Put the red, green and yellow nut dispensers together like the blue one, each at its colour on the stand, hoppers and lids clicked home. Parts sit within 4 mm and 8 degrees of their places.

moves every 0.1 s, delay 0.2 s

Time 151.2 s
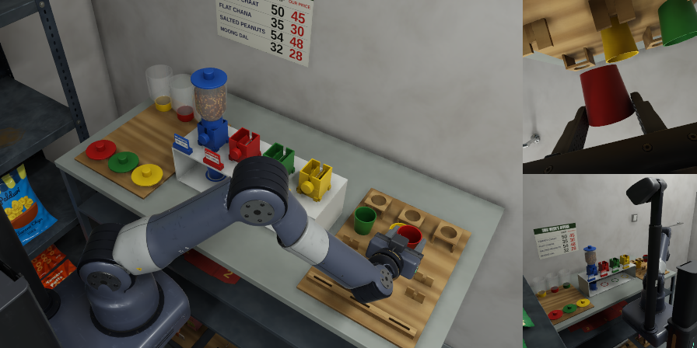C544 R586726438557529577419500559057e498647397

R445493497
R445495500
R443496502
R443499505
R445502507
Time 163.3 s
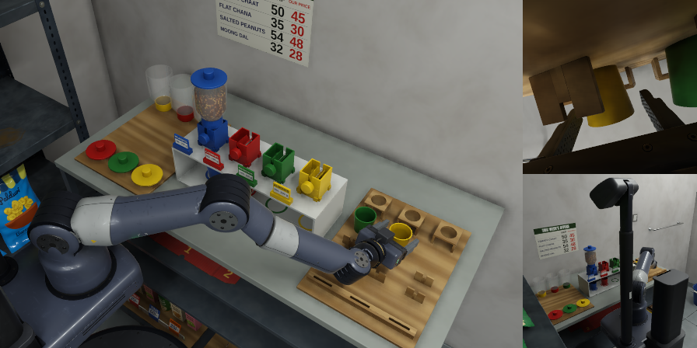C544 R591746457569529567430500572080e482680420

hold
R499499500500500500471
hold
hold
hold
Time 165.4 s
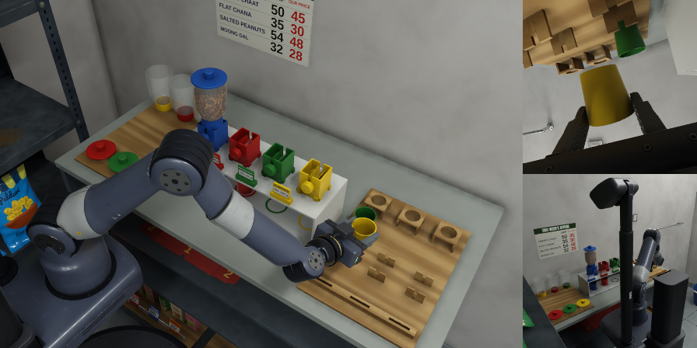C544 R560724441569529566431500573056e464646412

R447509496
R448516506500500500500
R452520514
R458524523500500500500
R464526530
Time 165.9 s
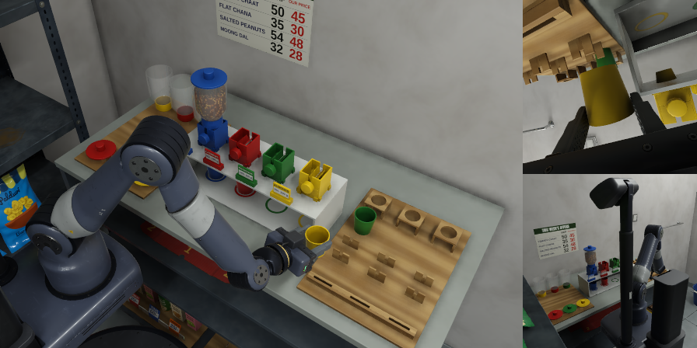C544 R532729439570529565432500573056e455636409

R471525532500500500500
R478522531
R486517526
R493510519
R496505511
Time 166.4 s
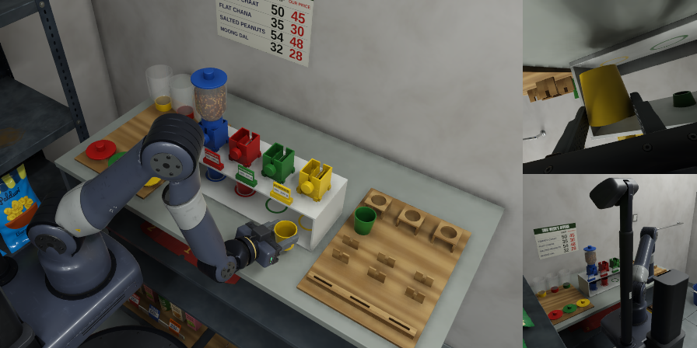C544 R517741454570529565432500574056e460640416

hold
R499500501
hold
R500499500
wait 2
R501500500
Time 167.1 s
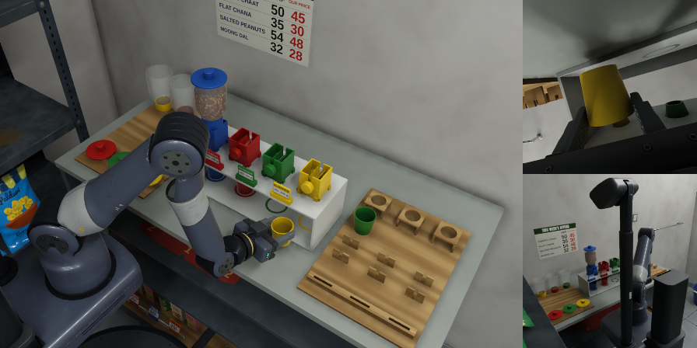C544 R516743458570529565432500573056e463642421

hold
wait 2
R503499503
R507499508
R513500513501500501500
R518500517
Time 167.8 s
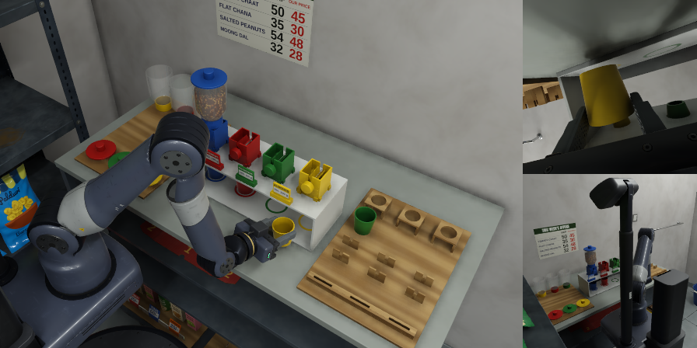C544 R517743459570529565432500573056e463643421

R522500522
R525500526
R525500525
R522500521
R516502515
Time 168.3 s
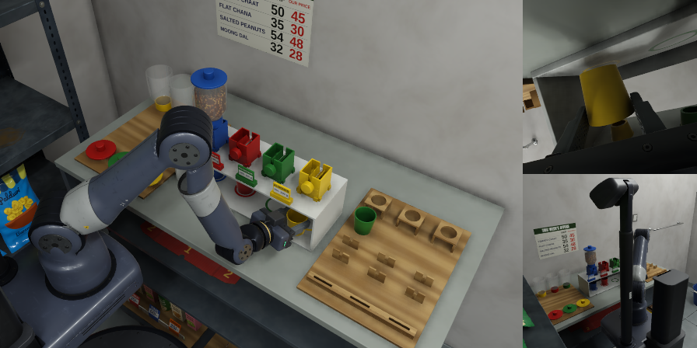C544 R527744469570529565432499573056e465645429

R510504510500500500500
R505506505
R502506502
R500503500
hold
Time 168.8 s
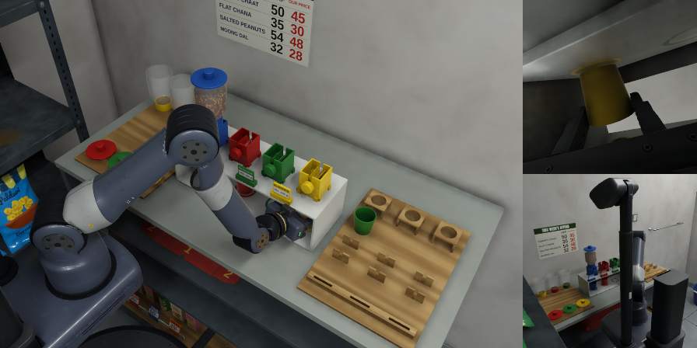C544 R535746477570529565432498573056e467648434

hold
hold
R499501500500500501511
hold
hold
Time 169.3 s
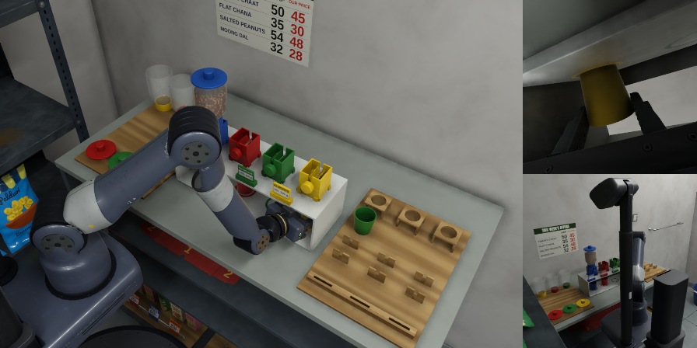C544 R536746477570529565432498573056e467649435

hold
R496499496
R491499491
R484499484
R475499477
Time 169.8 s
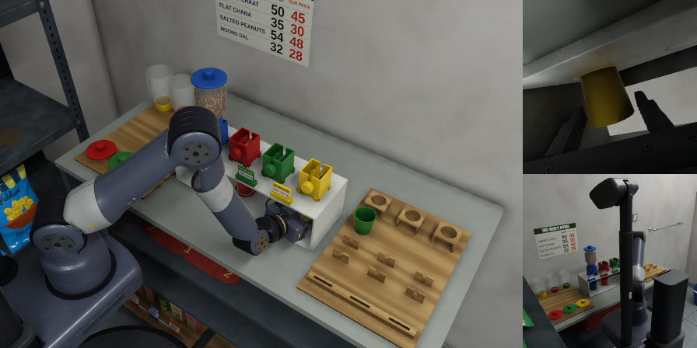C544 R535747476570530565432498573067e467649434

R469495470
R467487468500499499500
R474479468500498499500
R485472468500498500500
R500467468500497500500
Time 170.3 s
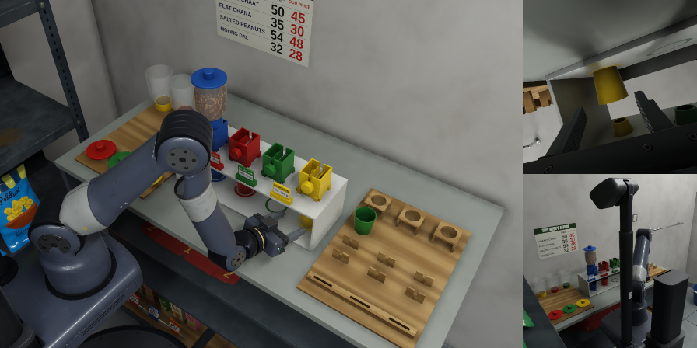C544 R520743462570529566432498573067e464644425

R515465469500497500500
R528467472500497500500
R536470477499496500500
R542474482499496499500
R547478487500497499500
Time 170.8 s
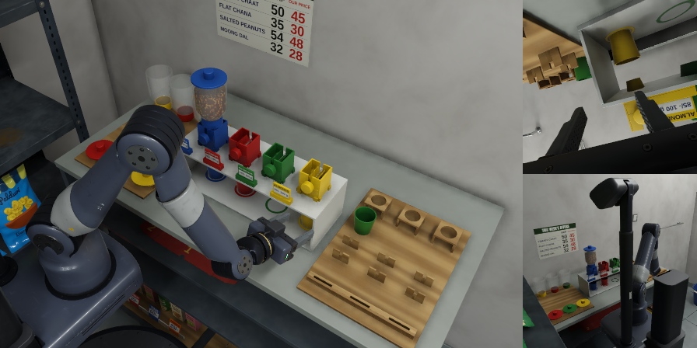C544 R526727446566529569428498569067e453633413

R549482494500497500500
R550485501500497500500
R549489511500497499500
R547494520500498499500
R540501529500498500500
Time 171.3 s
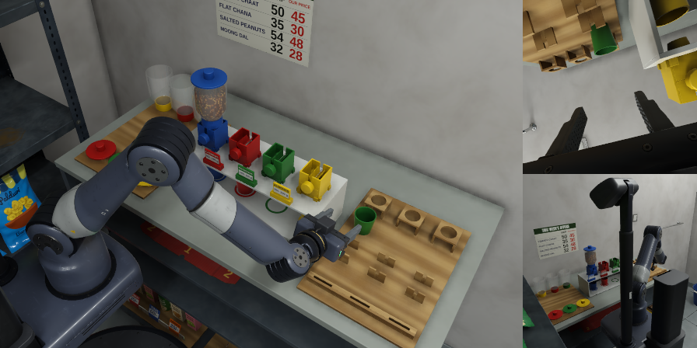C544 R552716442561529574423499564067e457637410

R532508538500497500500
R522516544500497499500
R512524545500497499500
R504531539
R499536530500499500500
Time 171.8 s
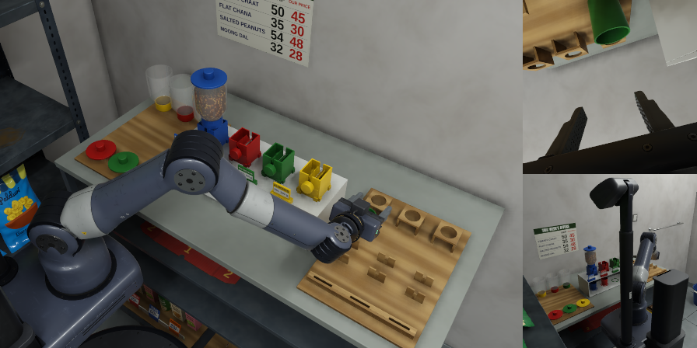C544 R570720460557529577420500559067e469650418

R497533518
R497524508
R498515503
R499506500
hold
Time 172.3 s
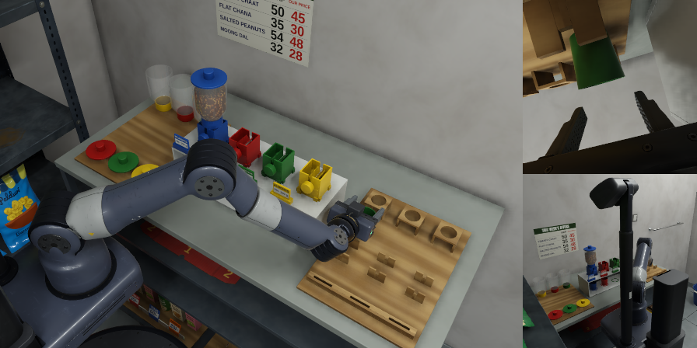C544 R571736471556529578419500558067e475661425

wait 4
R498499500
hold
hold
hold
R499503500500500500513
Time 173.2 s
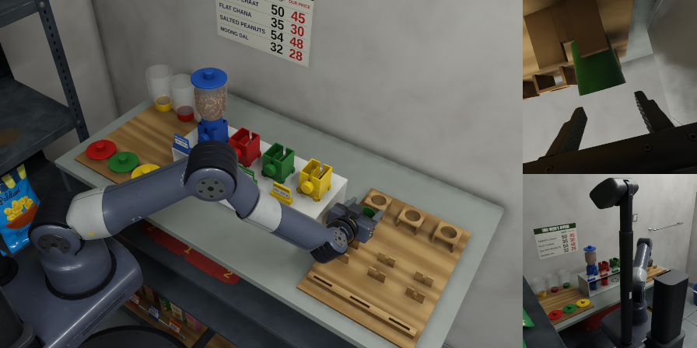C544 R571737471556529578419500558067e476662425

R499508500
R499514500
R499516500
R499515500
R499510500
R499505500500499499500
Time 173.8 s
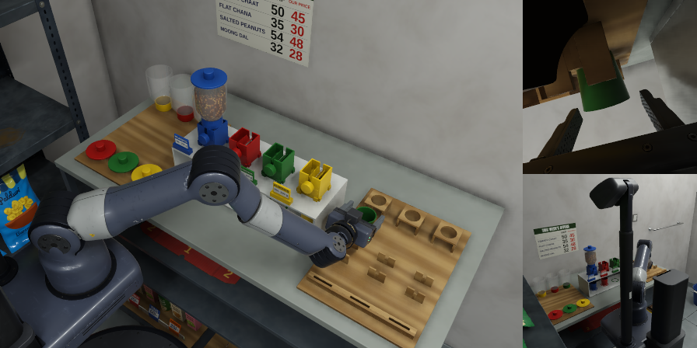C544 R571743471556530578419500558080e477666425

R499501500
hold
hold
R499499499500500500471
hold
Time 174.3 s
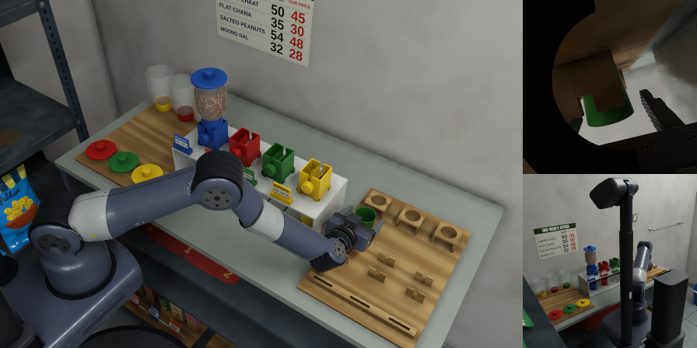C544 R571746471555529578418500558080e478669425

R499499500
hold
hold
hold
R499495500
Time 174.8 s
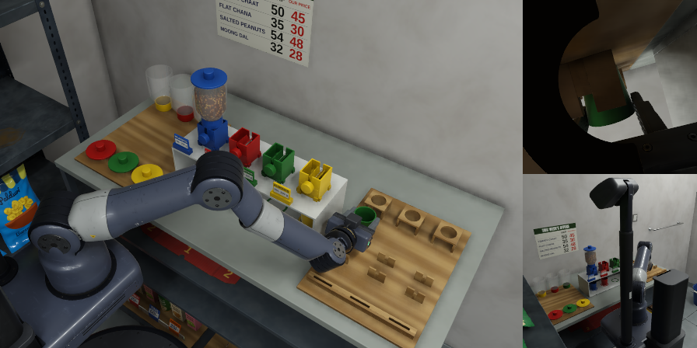C544 R571746471555529578418500558057e478669425

R499488500
R498480496
R496475488
R492473477
R487473465
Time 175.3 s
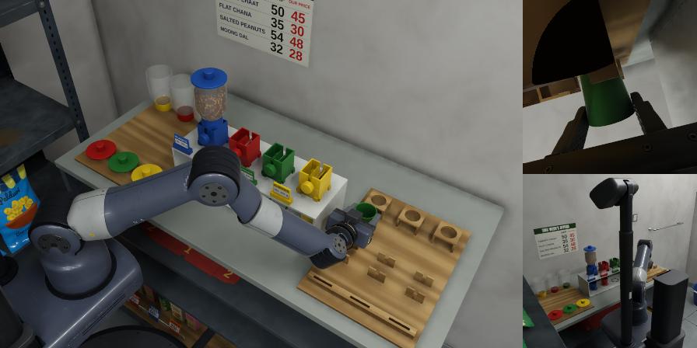C544 R570740470555529578418500558057e477665424

R480476459
R473480457
R466485460
R460490464
R454496472
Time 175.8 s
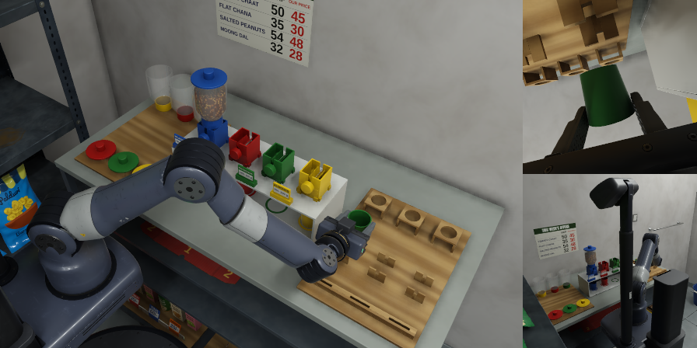C544 R560728450556529578419500558057e469652414

R449500479
R446505488
R445509497
R446512506
R448514513
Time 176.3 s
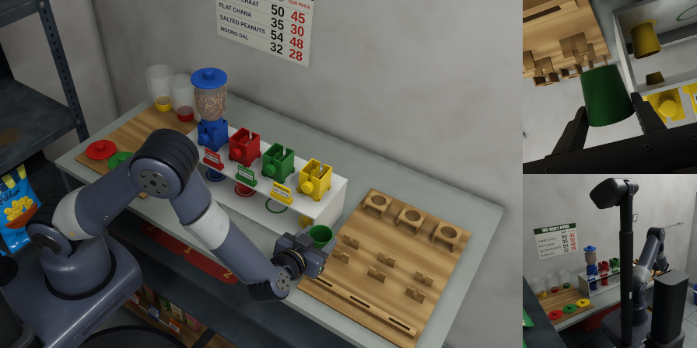C544 R534728439556529578419500558057e458640406

R451516520
R454517527501500500500
R458517533
R465516538
R472514541
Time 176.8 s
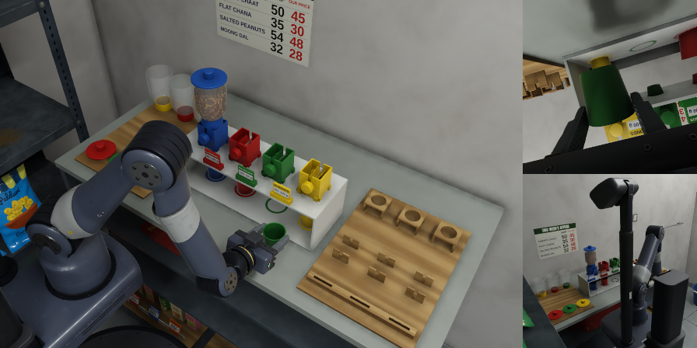C544 R508736449556529578419500558057e455637407

R482512540
R490509532
R494507524
R497503514
R498501505
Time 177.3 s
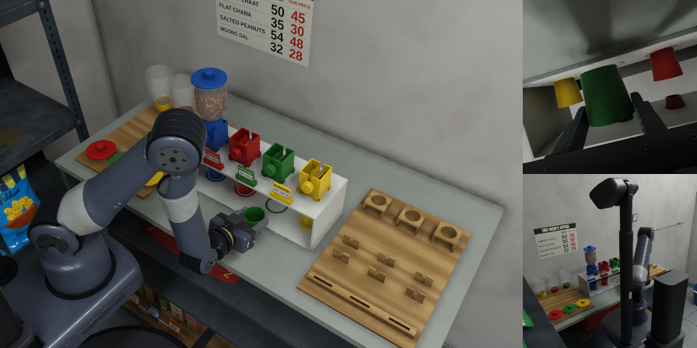C544 R497743468556529578419500558057e462641421

hold
hold
R500499500
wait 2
R501499500
hold
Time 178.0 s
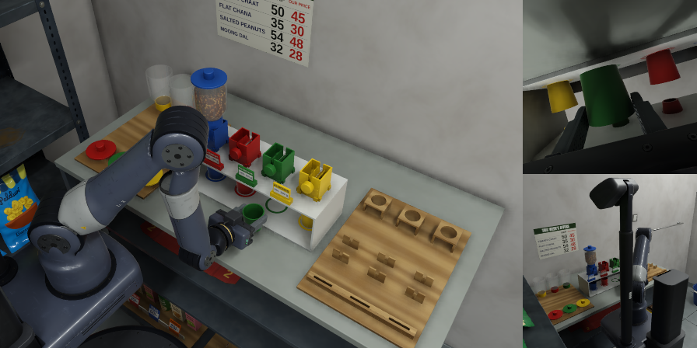C544 R497744471556529578419500558057e463642425

hold
hold
R502500504
R506500510
R511500516
R514500520
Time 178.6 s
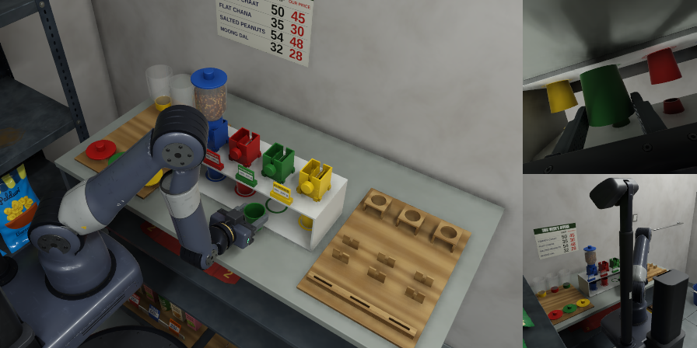C544 R498744472556529578419500558057e463642425

R518500526
R520500529
R519500529
R517501526
R513503519
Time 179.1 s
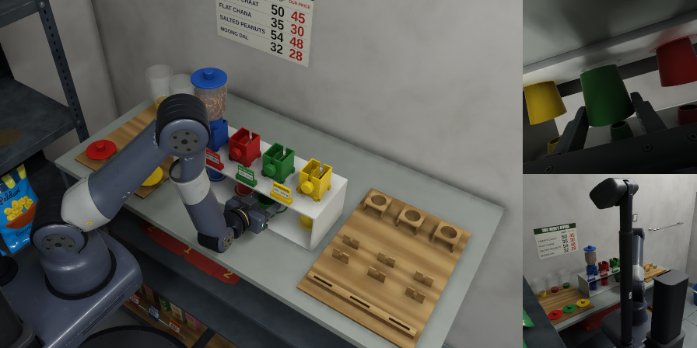C544 R507744485555529578418500558057e462643435

R509504512
R504506506
R501506502
R500503500
hold
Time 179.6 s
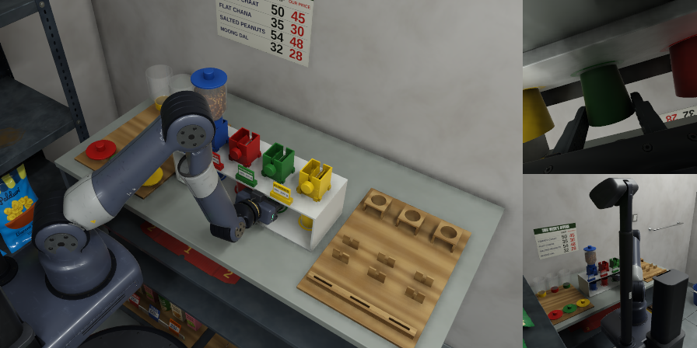C544 R513746493556529578419500558057e463646442

hold
R500501499500500500540
R500501499500500500540
R499501499500500499540
R499500500500500499540
R499499500499500500533
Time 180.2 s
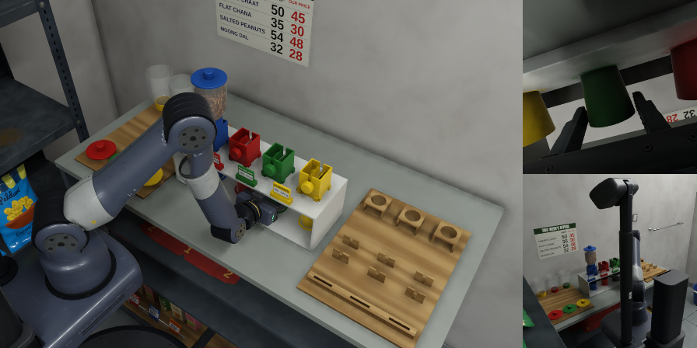C544 R513747493555528578419499558066e464647443

hold
hold
hold
hold
hold
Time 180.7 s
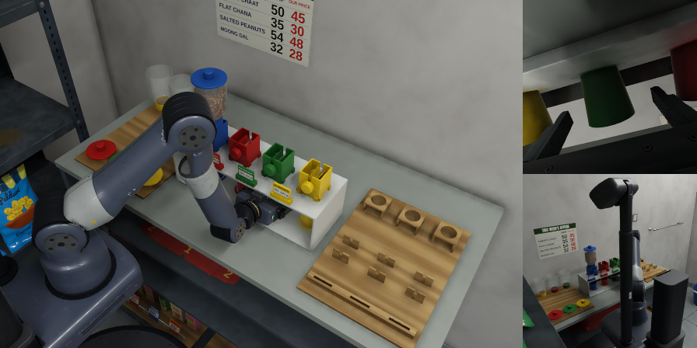C544 R513747493556529578419500558108e464647443

R497500496
R493500490
R486499480
R479499470
R471496465501498499500
R464490465500496497500
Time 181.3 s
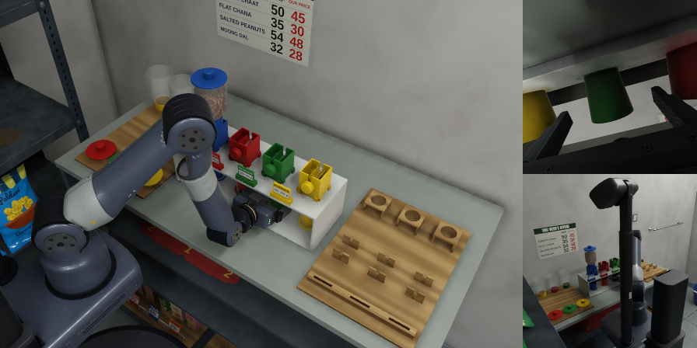C544 R510747489556529578419500558108e464646440

R459483472499492495500
R457476484499488493500
R458473493499485491500
R463474499498484490500
R469476503498484489500
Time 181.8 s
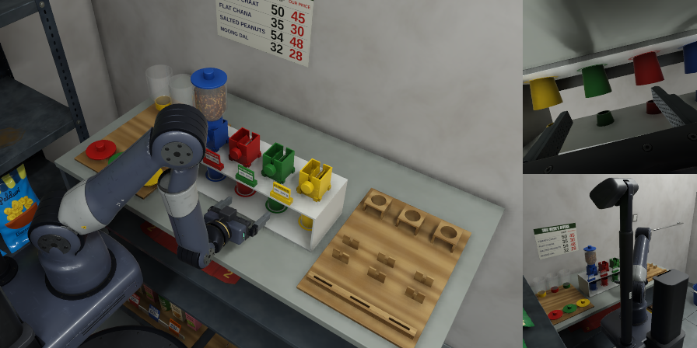C544 R490740473549526583413507549108e461640424

R473478505499484489500
R475480507499484490500
R476480507499484490500
R477480508499484489500
R478481508499484489500
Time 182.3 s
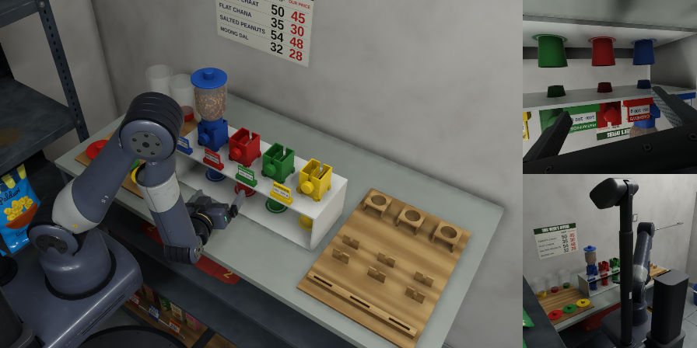C544 R474728475528522594406526522108e451631420

R478481510499484489500
R478482510499484489500
R478482510499485489500
R479482511499485489500
R479482512499485488500
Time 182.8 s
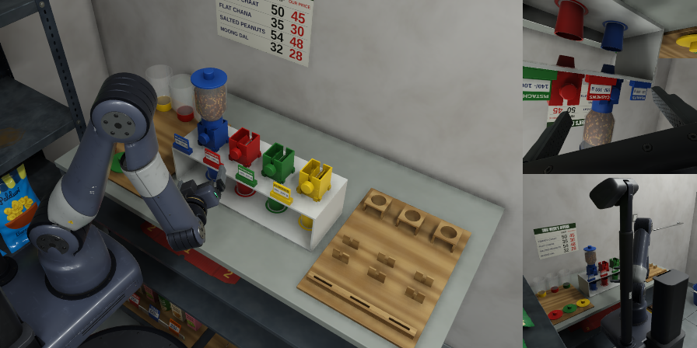C544 R462717480503521598411545493108e440623423

R481483512500485489500
R481483512500485489500
R480482513500485488500
R480483513500485488500
R482484514500485489500
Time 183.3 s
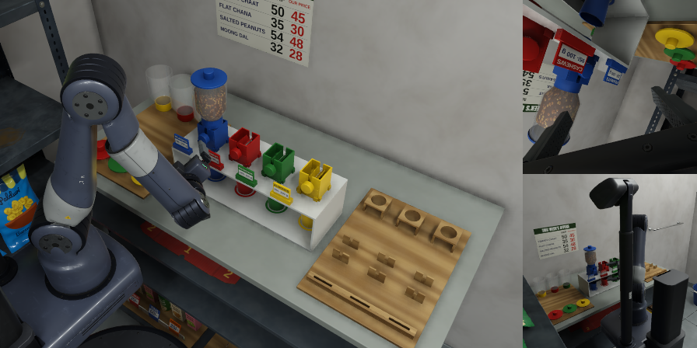C544 R451708487481525595428562469108e427617427

R483484514500486489500
R483484515500486488500
R482485516500485488500
R483485517500485488500
R484486518500485488500
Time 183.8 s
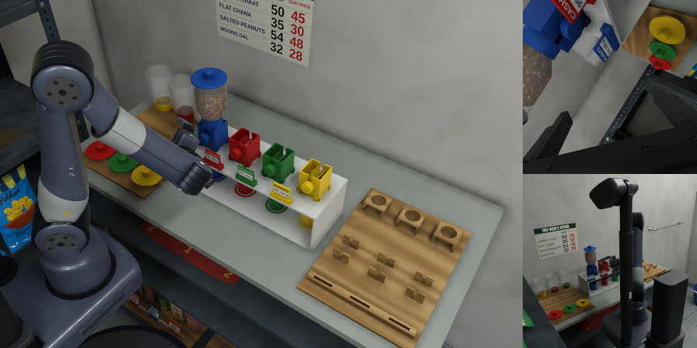C544 R441699495462532587454575452108e414613430

R485487518501485488500
R486487518501486488500
R486487519501486488500
R486488520500486488500
R488490521500486488500
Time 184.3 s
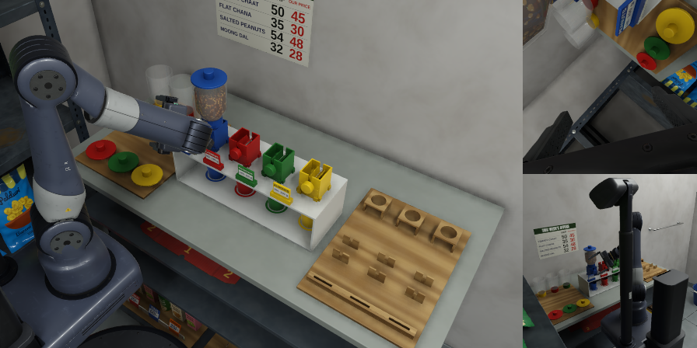C544 R432692505448542574487582444108e407611431

R489491522501486487500
R490492522501486488500
R491493523501487488500
R492494525501487488500
R492495526502486487500
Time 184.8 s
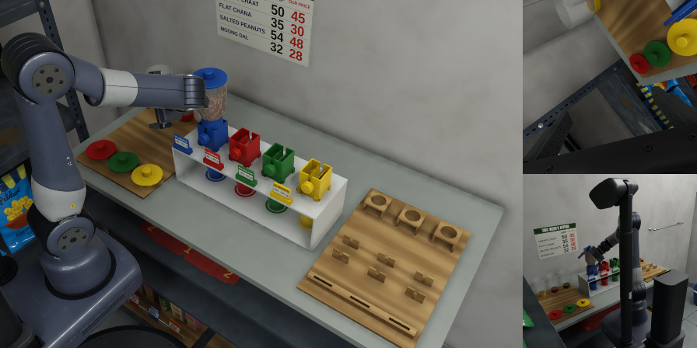C544 R426686517441556559522581445108e405611434

R493496526502486487500
R495497526501487487500
R497499527501487487500
R497501528501487487500
R498503528501487487500
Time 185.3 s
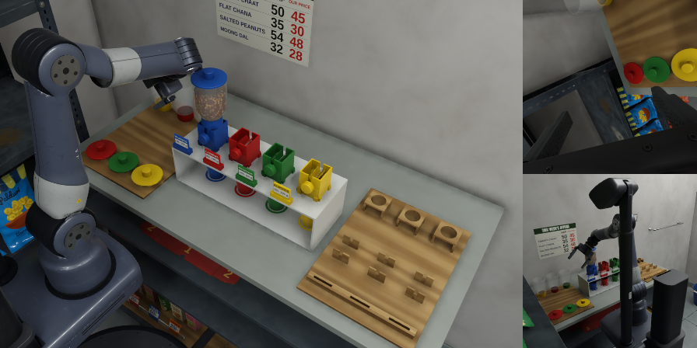C544 R422684531443569545553572456108e407613442

R500504529502487487500
R501505528502487487500
R502507528502487486500
R503508528502488486500
R504510529502488486500
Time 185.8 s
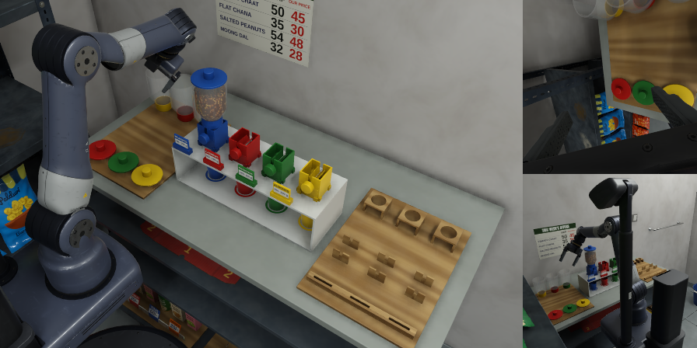C544 R421686547452581533578556474108e410617455

R506511528502488486500
R507513528502488486500
R507514528502488486500
R509516530502489485500
R510519532502489485500
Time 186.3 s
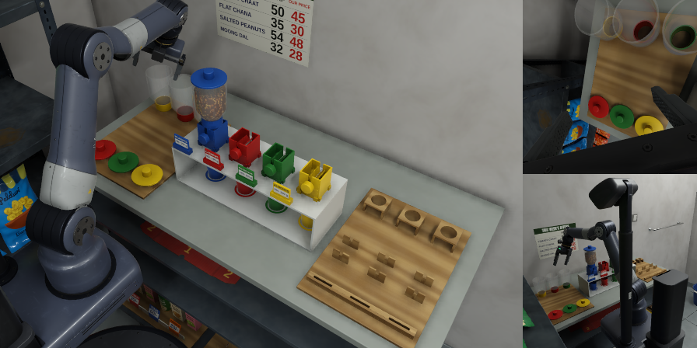C544 R424692563468591526594534496108e411624470

R513524536502489486500
R515528538503490487500
R515530537503493489500
R515530534502495492500
R512526526
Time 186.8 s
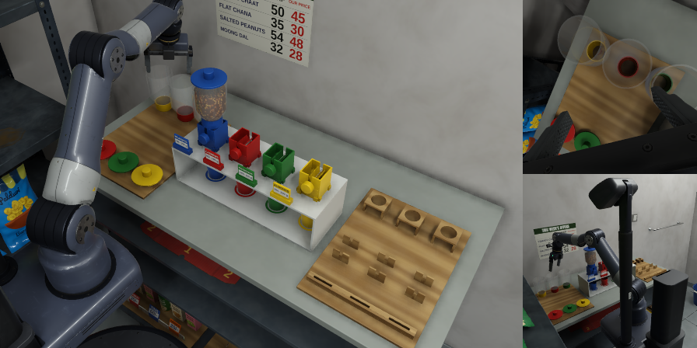C544 R430704582488596524598508517108e412637487

R508521515501499499500
R504512506501500499500
R502504501
R500500499
hold
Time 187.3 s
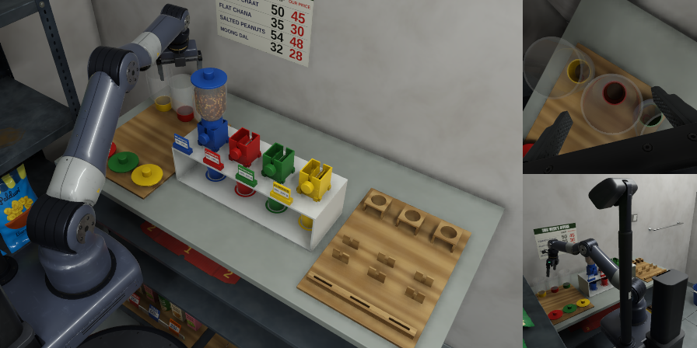C544 R435717594494597525598500522108e415652498

hold
hold
hold
R501499497
hold
hold
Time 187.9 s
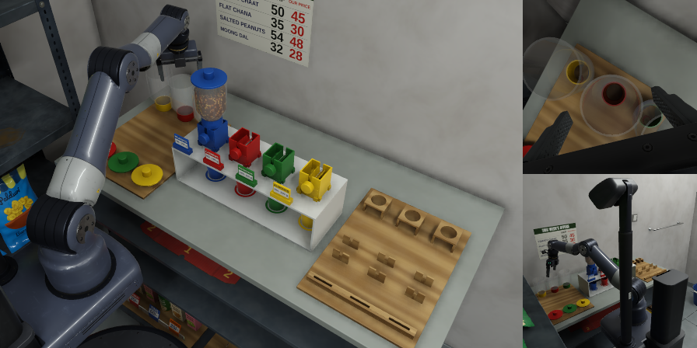C544 R435718594495597525598500522108e415652498

hold
R500505499
R499513500
R499522500500500501500
R499526500
R500523499
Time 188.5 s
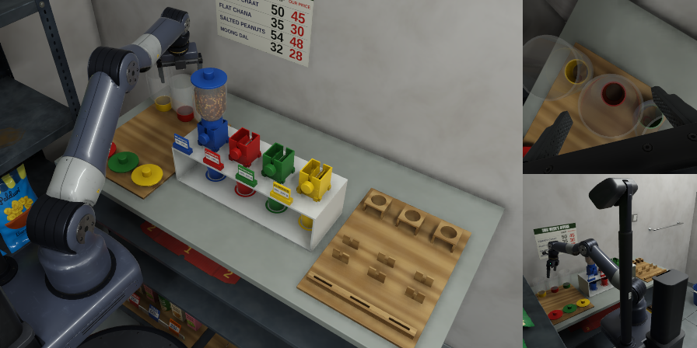C544 R435720594495597525598500521108e415652498

R500517499
R501508499
hold
hold
hold
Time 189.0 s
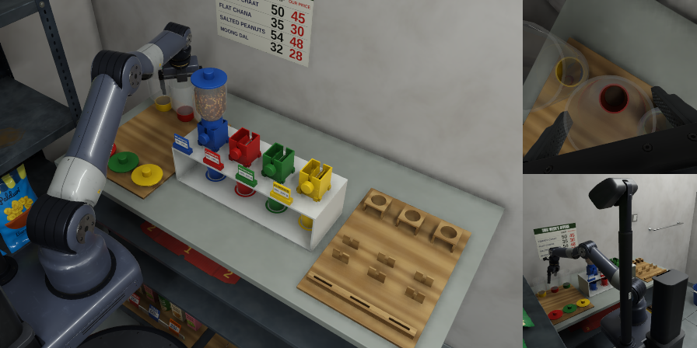C544 R435731595494597525598501521108e415655500

R500499498500500500468
hold
hold
hold
hold
hold
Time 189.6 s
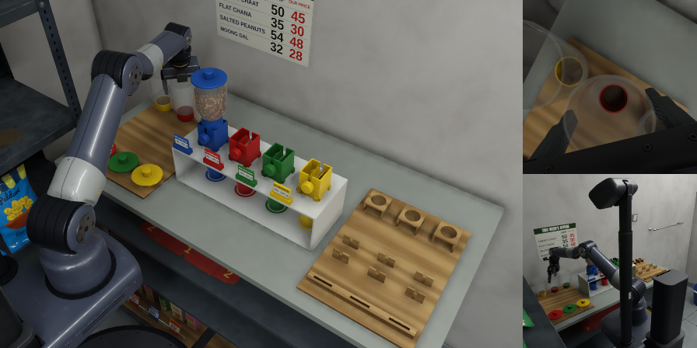C544 R435731594494597525598500521090e415655500

R500498499
R500491499
R499484497
R494478490
R488476481
R483474471
